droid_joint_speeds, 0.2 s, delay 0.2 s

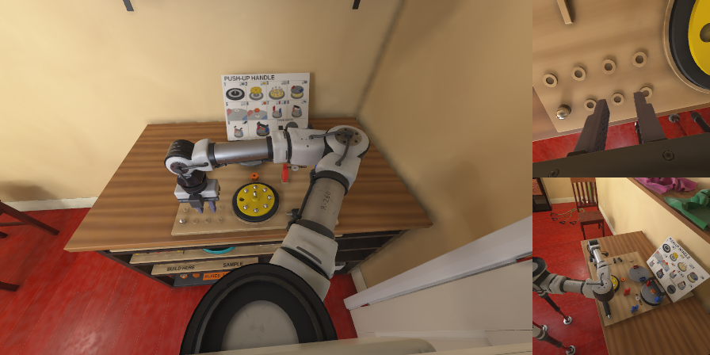R joints 39 98 -88 130 -83 86 -88, 567 164 69, 0 0 -100, -1 -100 0, 30. Torso joints 601. Base. Head -4 49. Camera 248 -6 570, 66 -5 -75, -7 -100 0

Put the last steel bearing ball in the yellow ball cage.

[-0.48, -0.06, -0.05, -0.24, -0.06, 0.02, 0.23, 0.72, 0.002, 0.000, 0.000, 0.00, 0.00, 0.00]
